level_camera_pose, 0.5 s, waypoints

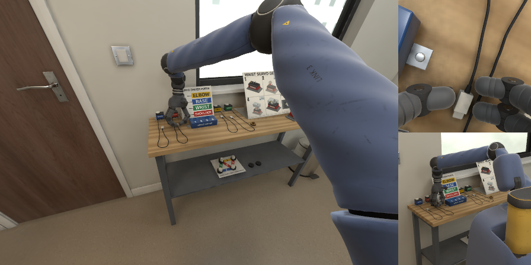R -128 389 694, -7 98 -19, -79 -17 -59, 19, tips 0 -22 159, 15 20 160, -15 20 160. Base. Head -2 32. Camera 396, 0 54 84, 100 0 0
R468597424493598481421483441019t500500500i500500500m500500500 B500500500 E500500

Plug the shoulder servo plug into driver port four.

R468597424493598481421483441008t500503500i500491500m500496501
